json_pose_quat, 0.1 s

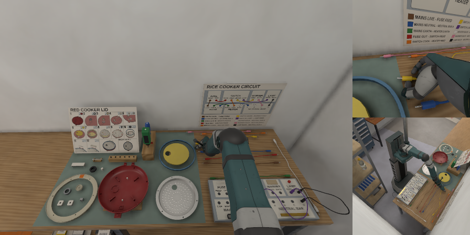R 755 103 -3, 29 48 -82, 85 -52 0, 16, tips 18 25 107, 17 67 108, 7 44 71. Base. Camera 23 182 883, 74 8 -66, 10 -99 0
{"arm": {"position": [0.755, 0.103, -0.003], "rotation": [0.146, -0.833, -0.467, -0.258], "gripper": 0.016, "thumb": [0.018, 0.025, 0.107], "index": [0.017, 0.067, 0.108], "middle": [0.007, 0.044, 0.071]}, "base": [0.000, 0.000, 0.000]}

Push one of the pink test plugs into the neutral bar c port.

{"arm": {"position": [0.754, 0.103, -0.005], "rotation": [0.146, -0.833, -0.468, -0.258], "gripper": 0.019, "thumb": [0.017, 0.023, 0.106], "index": [0.017, 0.069, 0.107], "middle": [0.006, 0.043, 0.073]}}
